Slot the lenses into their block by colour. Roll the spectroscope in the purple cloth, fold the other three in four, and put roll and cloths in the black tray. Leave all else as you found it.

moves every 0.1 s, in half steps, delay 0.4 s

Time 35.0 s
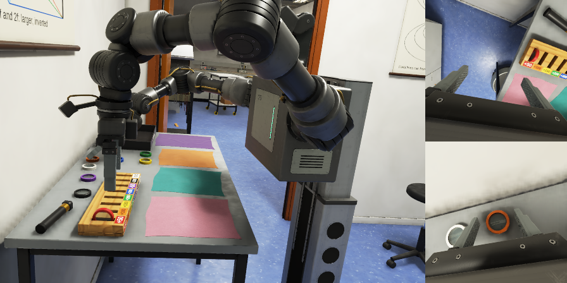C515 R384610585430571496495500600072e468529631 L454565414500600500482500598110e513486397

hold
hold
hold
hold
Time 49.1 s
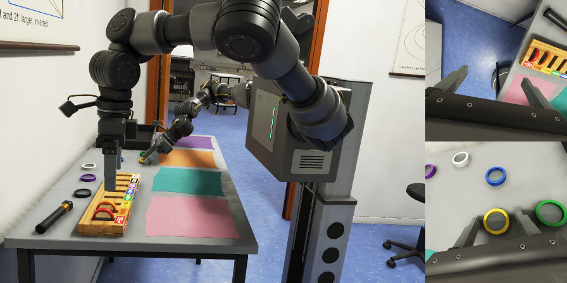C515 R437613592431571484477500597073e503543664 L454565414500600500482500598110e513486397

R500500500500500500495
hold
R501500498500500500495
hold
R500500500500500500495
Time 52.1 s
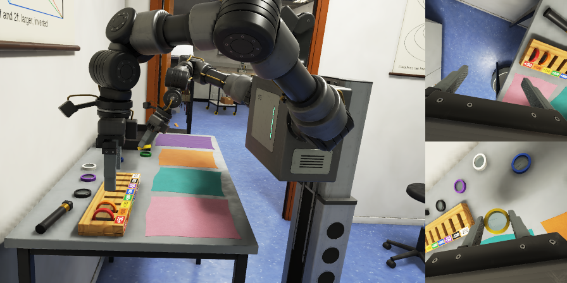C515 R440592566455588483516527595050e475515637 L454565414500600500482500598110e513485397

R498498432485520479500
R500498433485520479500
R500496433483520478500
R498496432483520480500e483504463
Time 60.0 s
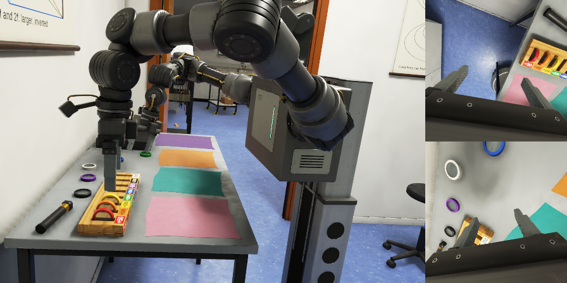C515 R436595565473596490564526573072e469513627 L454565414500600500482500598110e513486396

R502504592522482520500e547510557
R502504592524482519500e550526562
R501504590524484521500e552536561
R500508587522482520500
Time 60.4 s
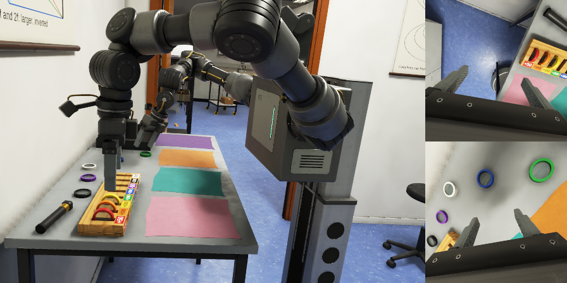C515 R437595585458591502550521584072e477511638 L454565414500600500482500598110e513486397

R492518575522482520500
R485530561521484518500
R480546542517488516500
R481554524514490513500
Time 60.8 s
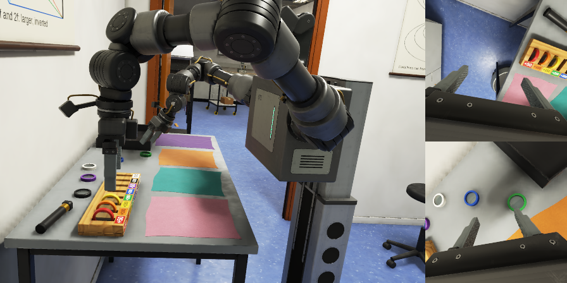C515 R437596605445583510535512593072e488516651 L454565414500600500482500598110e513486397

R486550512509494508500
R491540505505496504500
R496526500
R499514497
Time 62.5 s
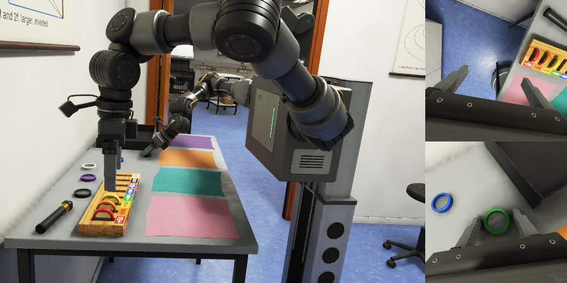C515 R433613618431571515521499598063e501535663 L454565414500600500482500598110e513486397

hold
R502498501500500500495
hold
hold
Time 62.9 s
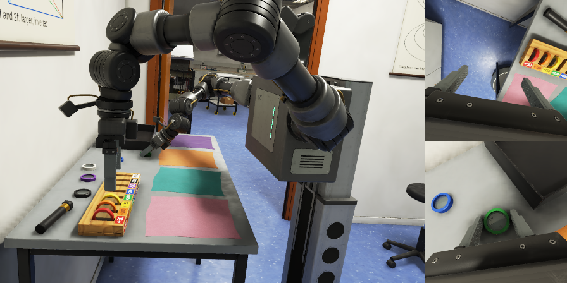C515 R432614618431571515521499598053e501535663 L454565414500600500482500598110e513486397

R500500500
R500500500500500500495
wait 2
R500482500
R501464498498500499500
R504444491494504498500
R509430484492506494500
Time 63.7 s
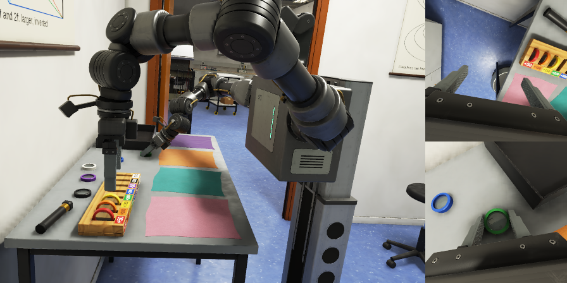C515 R433613618432571515521500598051e501535663 L454565414500600500482500598110e513486397

R512430472489510489500
R511438459485514485500
R509452443482518481500e446428453
R507470431481518479500e441426440
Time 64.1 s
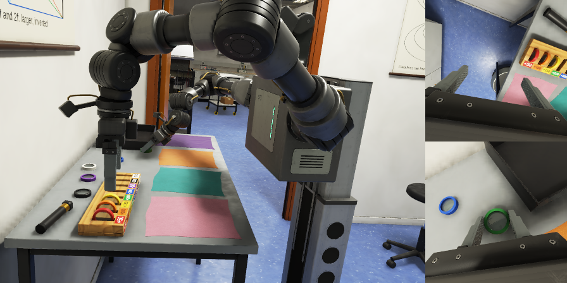C515 R433607617432572514522502598051e501532663 L454565415500600500482500598110e513486397

R505484422479518478500e443436435
R504496415478518480500e448446434
R502500414478518480500e453458437
R502500414478518480500e457476443
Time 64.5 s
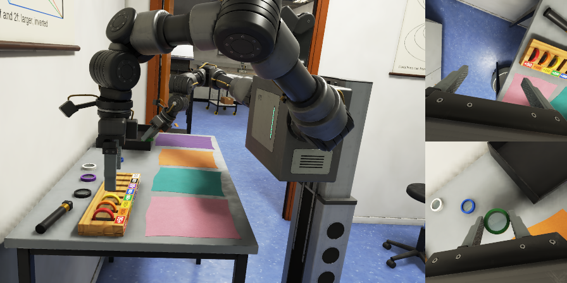C515 R435594609441580511531510594051e493520656 L454565414500600500482500598110e513486397

R501498411476516479500e464484448
R501500411476516479500e466488451
R501498411476518481500e469494454
R503498412477518482500
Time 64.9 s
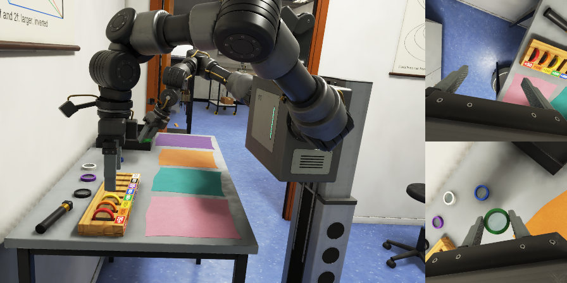C515 R436592591455589505546518587051e481508642 L454565414500600500482500598110e513486397

R501498411478518480500
R501498411476518479500
R500498413476516481500
R500496413477518482500
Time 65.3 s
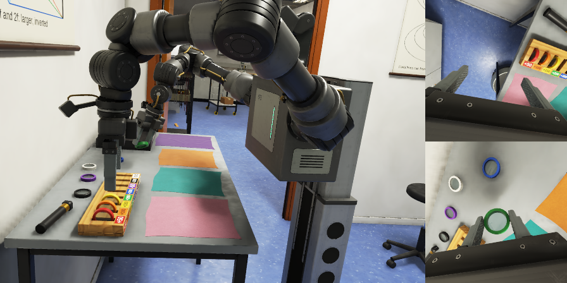C515 R436592572469595494560524576051e473506631 L454565414500600500482500598110e513485397

R500496413477518482500
R501496411476518481500
R501496411477518482500
R501496411478516480500
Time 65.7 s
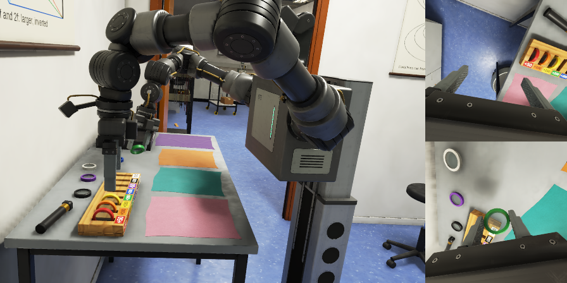C515 R436591553482597481574526563051e467508621 L454565414500600500482500598110e513485396

R501496411476516479500
R499494410476518481500
R498494412477518482500e484530465
R498494412477518482500e486526461
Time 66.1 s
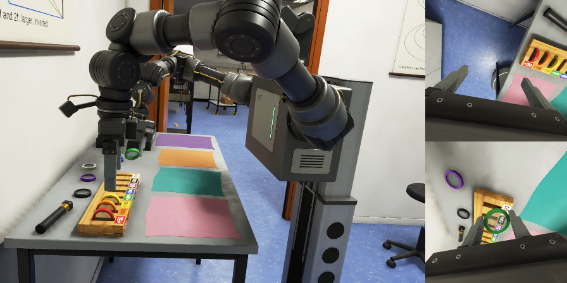C515 R436591534492594467585524547051e462512613 L454565414500600500482500598110e513485396

R498496412476518479500
R498498412476518481500
R499506415477518482500
R501516420481516483500
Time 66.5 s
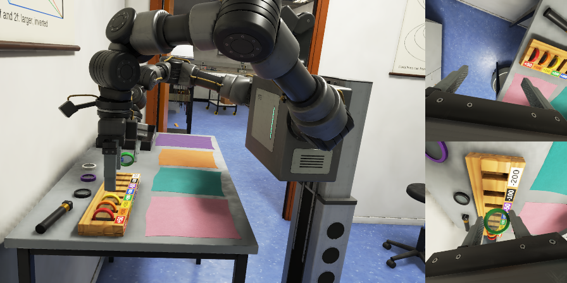C515 R436590514500588452593517532051e458519605 L454565414500600500482500598110e513486396

R502532434484514487500
R501542451487510490500
R502542470492506494500
R500534485494504498500
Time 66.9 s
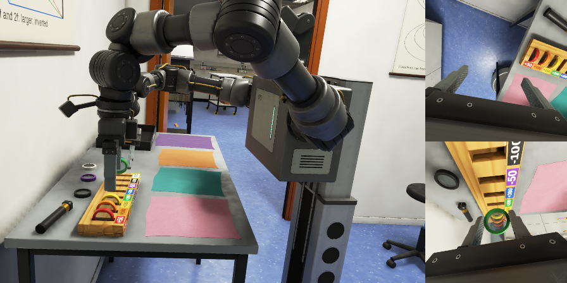C515 R435590495505578438598507517051e455527596 L454565414500600500482500598110e513486397

R500520496
R501506498
hold
hold
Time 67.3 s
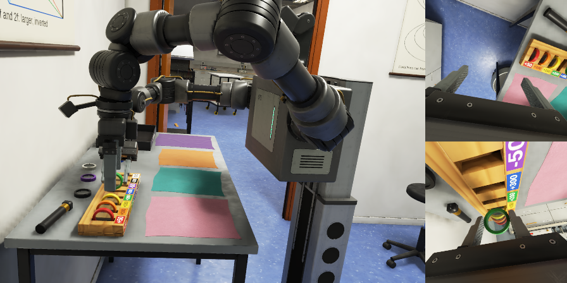C515 R435598484506572430600500509051e454538590 L454565414500600500482500598110e513486397

hold
R501504503
R501506503500498500500
R502508501
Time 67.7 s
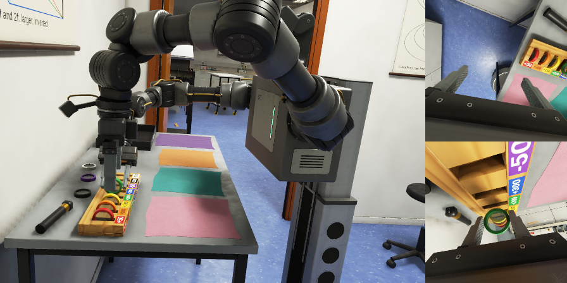C515 R435600483506571429600500508051e454541590 L454565414500600500482500598110e513486397

R500506500
R500506500
R500506500
R502506501
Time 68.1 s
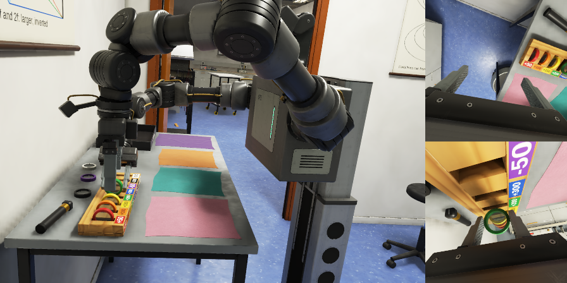C515 R435601483506571430600500509051e454541590 L454565414500600500482500598110e513486397

R500504500e500494500
R500504500
R500504500
R502506501
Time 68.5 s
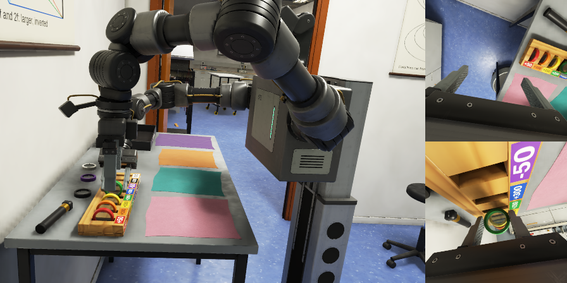C515 R436603483506571430600500509051e454542589 L454565414500600500482500598110e513486397

R502506501
R500506500
R500506500
hold
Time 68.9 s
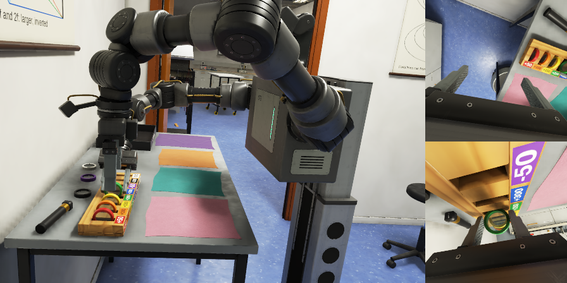C515 R435604483506571430600500509051e454542589 L454565414500600500482500598110e513486397

hold
hold
R500500500500500500522
hold
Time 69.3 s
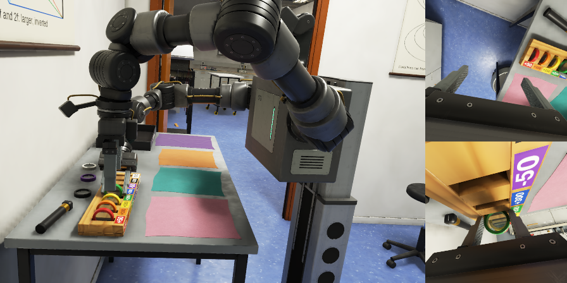C515 R436605483506571430600500509051e454543589 L454565414500600500482500598110e513486397

hold
hold
hold
hold
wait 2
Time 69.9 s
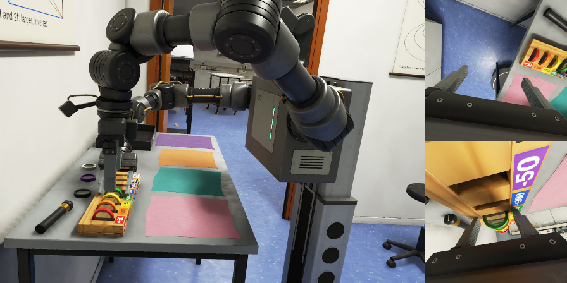C515 R436605483506571430600500509073e454543589 L454565414500600500482500598110e513486397

hold
hold
hold
hold
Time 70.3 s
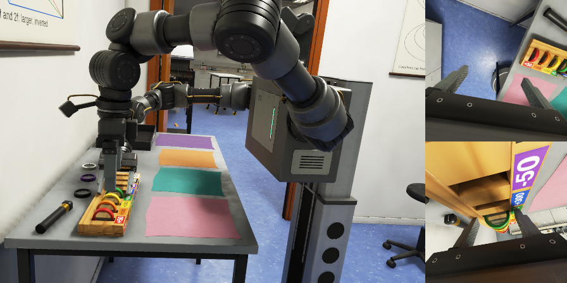C515 R436605483506571430600500509073e454543589 L454565414500600500482500598110e513486397

hold
R499484506
R499466517502500501500
R496452531503498503500
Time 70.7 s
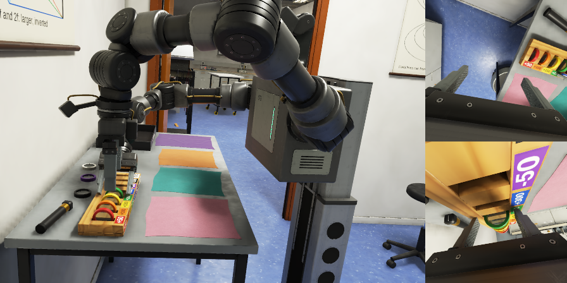C515 R436605483506571430600500509073e454543589 L454565414500600500482500598110e513486397

R492448544506494507500
R488448558509488510500
R486456568511486515500
R485470572514482519500
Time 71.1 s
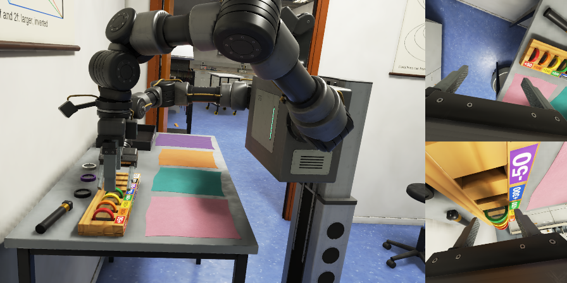C515 R435601486506571430600501509073e454541591 L454565414500600500482500598110e513486397

R486482570516480520500e510450528
R488494564515480521500e510454522
R489502561517480522500e509466519
R490508559517480522500e509474519
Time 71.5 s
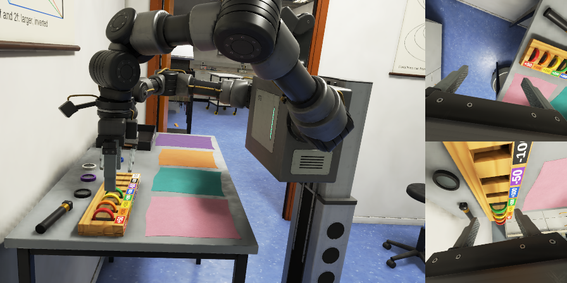C515 R433590499505576436598509518073e455531599 L454565414500600500482500598110e513486397

R488508558517480522500
R488506560517478522500
R488506560517478522500
R488508558517480522500
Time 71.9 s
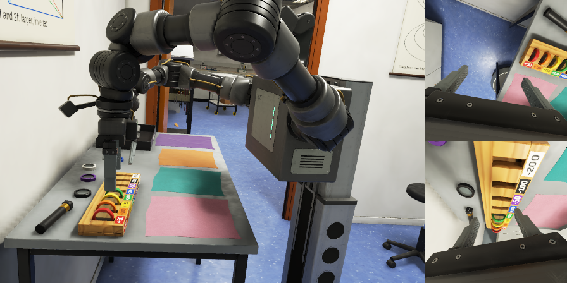C515 R430590513501584446591521535073e458521605 L454565414500600500482500598110e513486397

R488506558517480522500
R488506558517480522500
R488504558517480522500
R488506558517480522500e514480523
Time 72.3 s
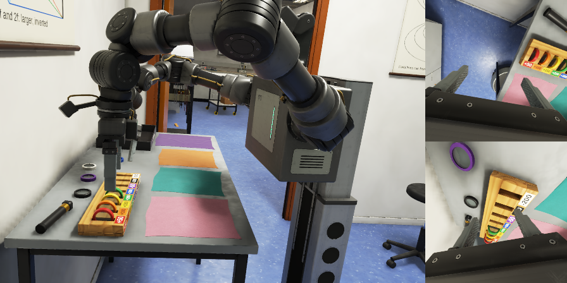C515 R428591526494590456580531552073e460517609 L454565414500600500482500598110e513486397

R488506560517480522500
R487504557517480522500
R487504557517480522500
R488506558517480522500
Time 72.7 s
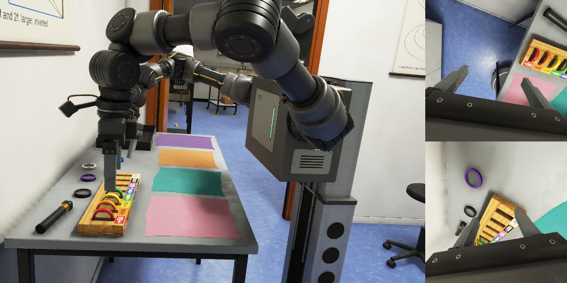C515 R425592538485593465565536567073e463513615 L454565414500600500482500598110e513486397

R488504558517480522500
R487504557515480521500
R487504557515478521500e520500535
R487504557517480522500e522498535
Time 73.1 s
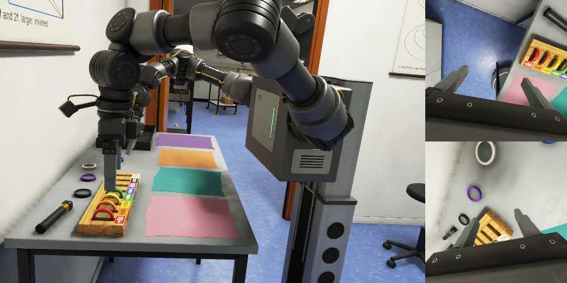C515 R422594551474593474548536580073e466511621 L454565414500600500482500598110e513486397

R487502555517480522500e522504535
R487502555517480522500e526506541
R487504555517480522500
R487502557517480522500
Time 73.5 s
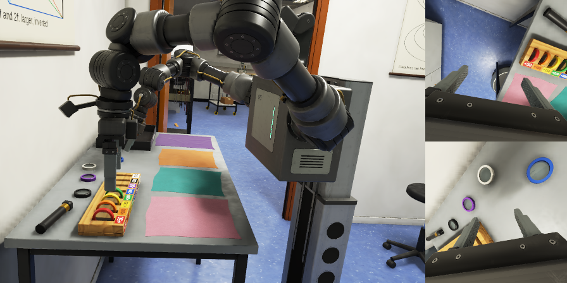C515 R419595563462590480528532590073e470511628 L454565414500600500482500598110e513486396

R487504557517480522500
R486504553514480523500
R485508550514478523500e538546553
R481518540515480521500e529550540
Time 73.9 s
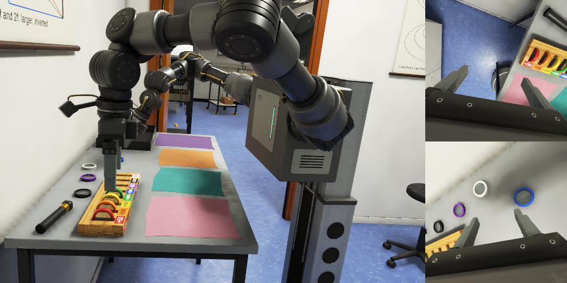C515 R417595575450585484509523597073e475512637 L454565414500600500482500598110e513486397

R476532531515482521500e521546528
R476546516512484518500e509542515
R480554507511486515500e498536504
R484550502507492509500e493532497
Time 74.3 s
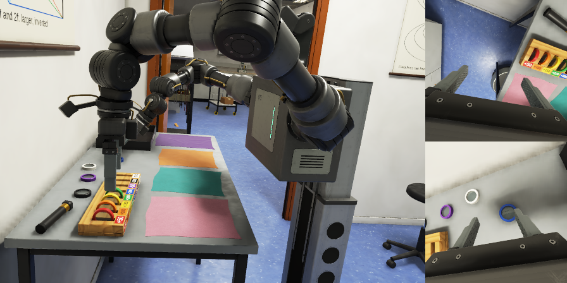C515 R414597587439578485491512599073e483519647 L454565414500600500482500598110e513486396

R492540499502496505500e491526496
R496526498
R500514500
R501510498
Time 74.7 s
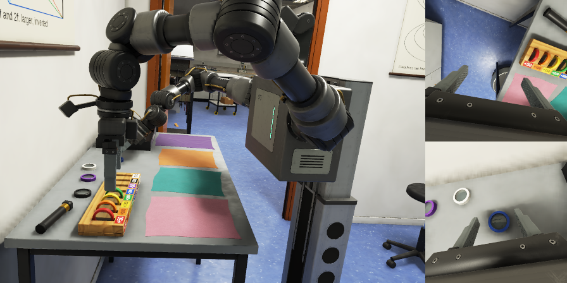C515 R409607590432571485479501598073e485528651 L454565414500600500482500598110e513486396

R501508498
hold
R500502500
hold
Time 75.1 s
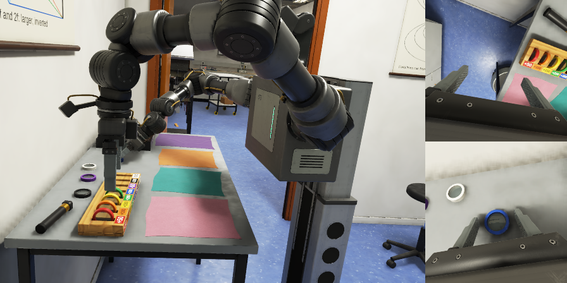C515 R408612590431570484478501598073e484531650 L454565414500600500482500598110e513486396

hold
R500500500500500500495
hold
hold
R503500499500500500495
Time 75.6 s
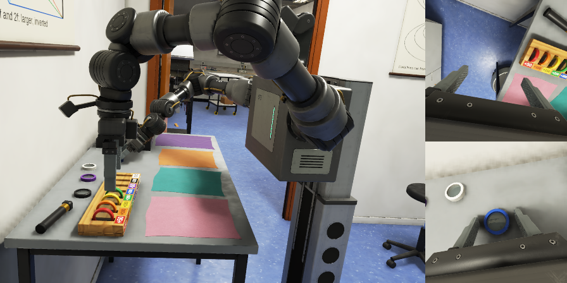C515 R408613590431570484478501598073e484532650 L454565414500600500482500598110e513486396

R503500499500500500495
R500498500500500500495
R500498500500500500495
R500500500500500500495
R500500500500500500495
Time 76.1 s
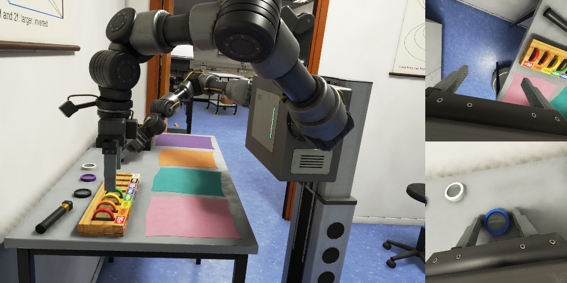C515 R408613590431570484478501598066e484532650 L454565414500600500482500598110e513486397

R500500500500500500495
R500500500500500500495
hold
R500500500500500500495
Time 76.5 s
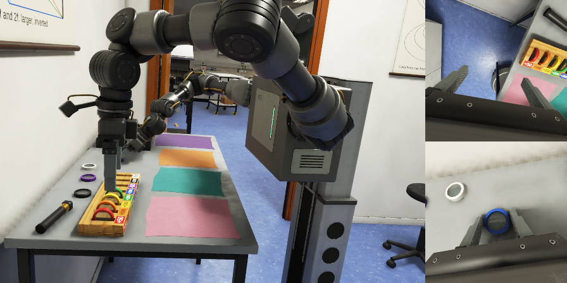C515 R408613590431570484478501598056e484532650 L454565414500600500482500598110e513486397

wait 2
R500482500
R503464499
R505444493498504495500
R508432486495508491500
R512428477490512487500
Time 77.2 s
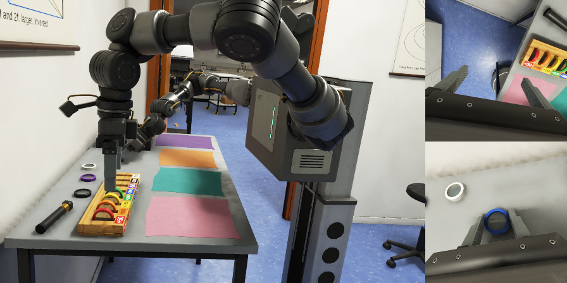C515 R408613590431570484478501598051e484532650 L454565414500600500482500598110e513486396

R515436469488516482500e483442473
R517452464487518479500e474446463
R517468459486520477500
R518484453484522476500
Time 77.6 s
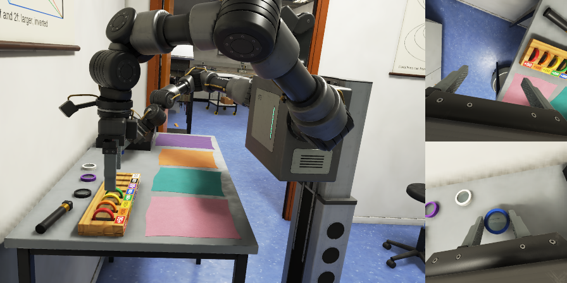C515 R409602588433572484481503598051e484526650 L454565415500600500482500598110e513486397

R517496451484522476500
R515500450485520479500
R515500450485520479500
R516500448483520478500
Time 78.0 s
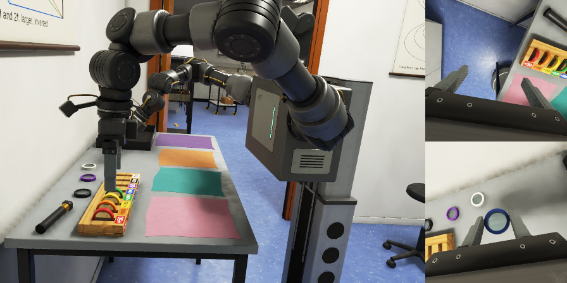C515 R412592581441580485495515599051e480516644 L454565414500600500482500598110e513485396

R516500448483520478500
R517500449483520478500
R517498449483520478500e482494466
R516498448483520478500e484492467
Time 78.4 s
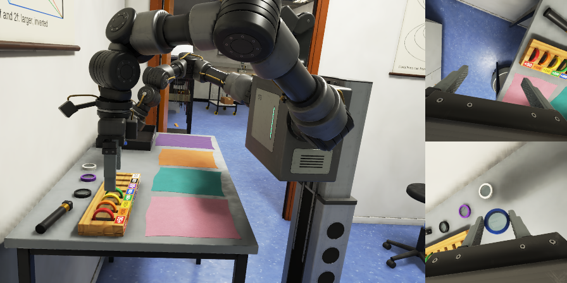C515 R416591570453587483514526596051e474513635 L454565414500600500482500598110e513486396

R515498450483520478500
R516498448484520476500
R516498448483520478500
R516498448485520479500
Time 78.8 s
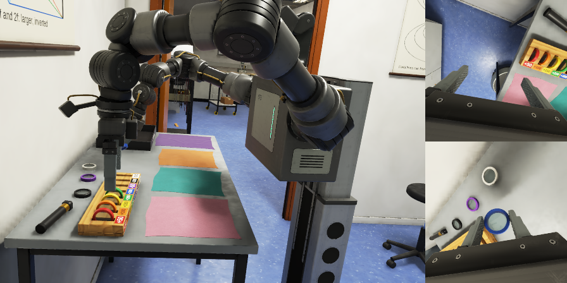C515 R419591559465591478533534588051e469512627 L454565414500600500482500598110e513486396

R516498448483520478500
R516498448483520478500
R516496448483520478500
R516496448483520478500
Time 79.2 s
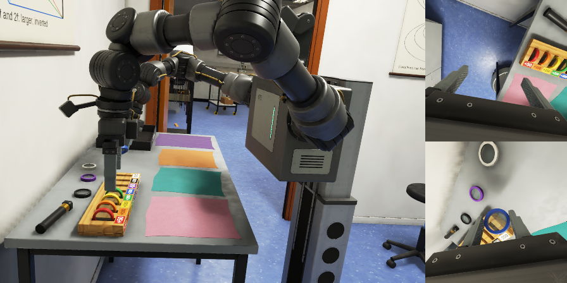C515 R422591548477593472552536577051e465512621 L454565414500600500482500598110e513486397

R516498448483520478500
R516496448483520478500e491512481
R514494447485520479500
R514496447485520479500
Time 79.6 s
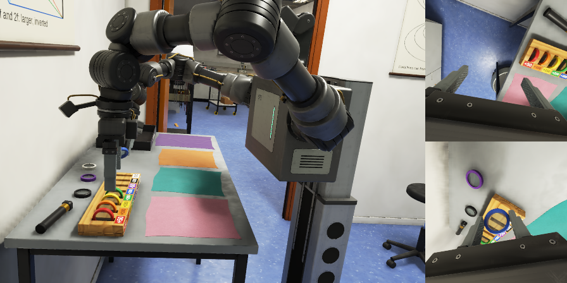C515 R426590536487592463569535563051e462515616 L454565414500600500482500598110e513486397

R513498449483520478500
R515496450483520478500
R516494448483520478500
R514496447483520480500
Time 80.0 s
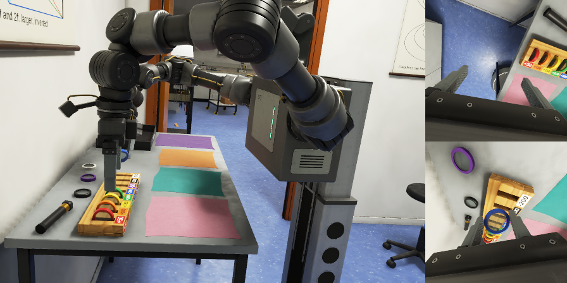C515 R429590525496589454583529548051e460518611 L454565414500600500482500598110e513486397

R512498446483520480500
R511508444485520479500
R509520443485518479500
R508534451487516484500
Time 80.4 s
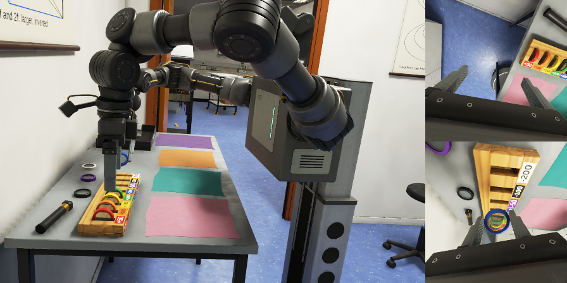C515 R432589514503583444593518532051e458524608 L454565414500600500482500598110e513486397

R504542460489512489500e496542483
R503542473494508493500
R502534486497504497500
R502518494
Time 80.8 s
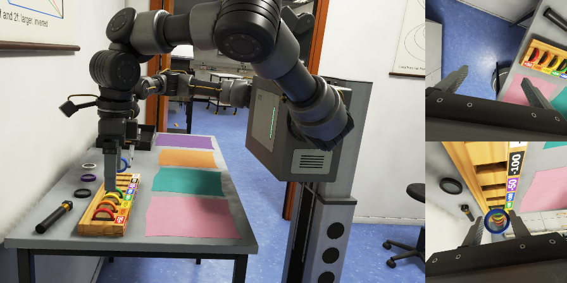C515 R434591501506575434599506516051e456533604 L454565414500600500482500598110e513486397

hold
R500500500500500500500
hold
hold
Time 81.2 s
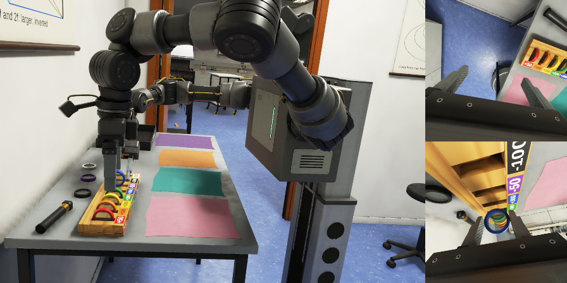C515 R435599495506571430600500509051e456541600 L454565414500600500482500598110e513486397

R500502500
R499506502
R499508502
R499508502
R500506500
